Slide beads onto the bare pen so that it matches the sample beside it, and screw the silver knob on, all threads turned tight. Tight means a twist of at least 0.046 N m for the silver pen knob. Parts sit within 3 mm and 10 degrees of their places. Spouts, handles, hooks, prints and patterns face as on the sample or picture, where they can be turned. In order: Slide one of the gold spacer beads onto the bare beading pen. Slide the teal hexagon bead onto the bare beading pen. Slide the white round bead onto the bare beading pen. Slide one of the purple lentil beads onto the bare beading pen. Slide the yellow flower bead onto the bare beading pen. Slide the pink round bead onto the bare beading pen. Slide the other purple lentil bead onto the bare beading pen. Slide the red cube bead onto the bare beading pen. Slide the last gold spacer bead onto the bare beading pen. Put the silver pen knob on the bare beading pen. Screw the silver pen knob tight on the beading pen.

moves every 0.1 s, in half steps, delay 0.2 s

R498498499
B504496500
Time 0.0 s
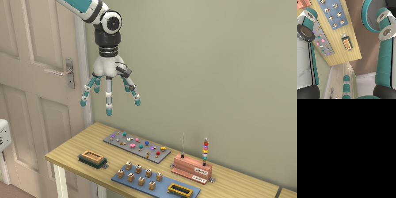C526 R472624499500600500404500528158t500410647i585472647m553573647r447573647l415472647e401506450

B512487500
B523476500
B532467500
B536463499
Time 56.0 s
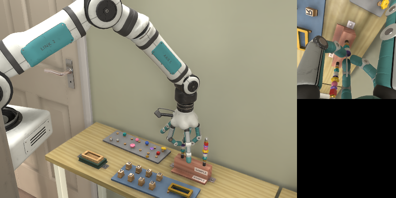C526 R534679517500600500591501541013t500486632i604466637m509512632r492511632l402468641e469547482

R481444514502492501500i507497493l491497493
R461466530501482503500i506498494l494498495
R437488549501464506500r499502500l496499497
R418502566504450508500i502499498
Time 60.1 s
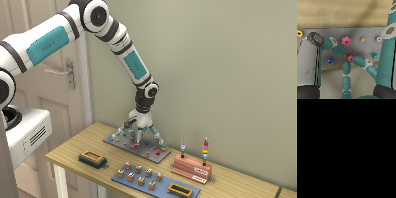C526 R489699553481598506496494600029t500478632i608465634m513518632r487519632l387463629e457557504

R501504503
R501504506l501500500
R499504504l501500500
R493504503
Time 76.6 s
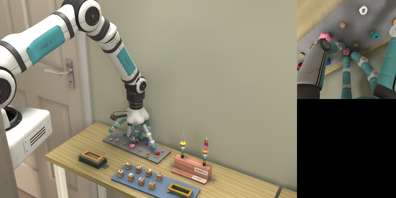C526 R490702561500600500556500583022t500481646i613463629m511515647r489516647l387463629e451558511

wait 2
Rt500502500m498498500r501498500
Rt500505500m497496500r503496500
Rm497495500r503495500
Rt500505500m497495500r503495500
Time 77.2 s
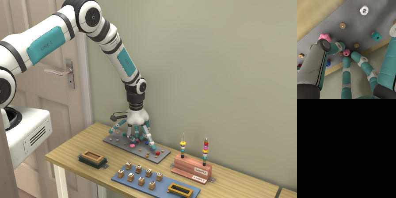C526 R490702561500600500556500583021t500482646i613463629m510515647r489515647l389464631e451559511

Rt500505500m497495499r503495499
Rt500500499m499499499r504495499
Rt500503498i499500501m497497498r502497498l499499499
Rt500505497i495501505m497496497r503497497l502500502
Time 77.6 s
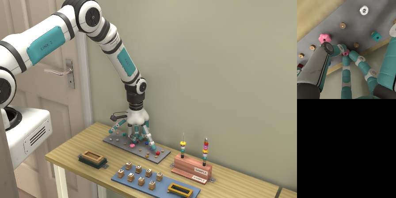C526 R490702561500600500556500583011t500486647i613463629m508510648r492511647l389464631e451559511

Rt500504498i494502505m498497498r501499498l504501503
Ri494502505
Ri496502504r502498498l503501503
Ri495502504l505502504
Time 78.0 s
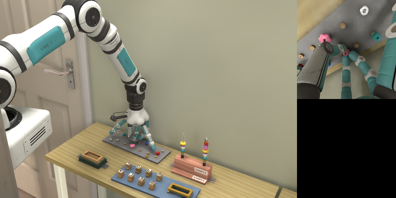C526 R490702561500600500556500583011t500486646i609465633m508510647r492511647l391465633e451559511

Rl505502504
R498496499i498500501r502498499l503501502
R498484499i498500501l502501501
R499468497i498500501l502501501
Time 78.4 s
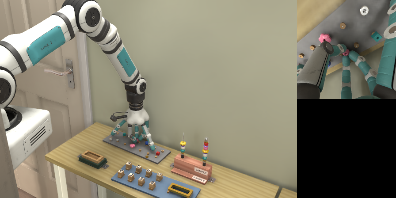C526 R490702561500600500556500583011t500486646i603467637m508510647r492510646l396466637e451559511

R504448493500502500500t500504498
R510432488500504500500i498501501l502500501
R525418473500508500500i498501501m498497498
R539412459499514502500r503497498l501500501
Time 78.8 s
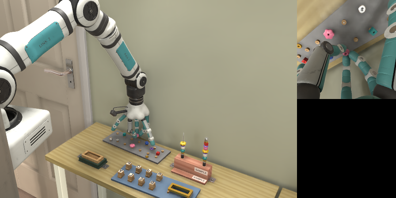C526 R490694560501600500556500583011t500486646i602467638m508510647r492511647l399467638e450554510

R555416445499516502500i499500501l501501501
R563426436500518500500i499500501m497497498l502501501
R568436430500518500500i498501501l502501501
R571444425500518500500i498501501l502500501
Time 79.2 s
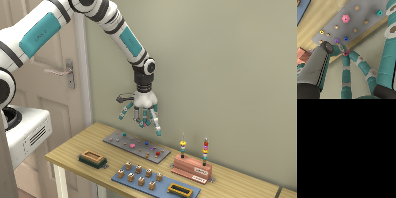C526 R500676551500600500564500577011t500486646i600467639m508510647r492511647l400467639e450542501

R575450422499518502500m498497498l501500501
R575456422499518502500
R577464424498518499500
R574472424498516499500
